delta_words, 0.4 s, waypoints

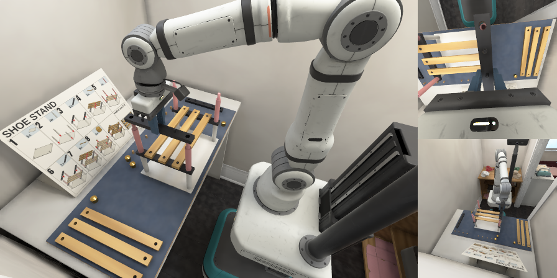R -120 410 417, 0 100 0, -37 0 -93, 25. Base. Camera 1572, 4 74 67, 100 -6 0

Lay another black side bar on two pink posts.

R down 24 close 10 B500500500
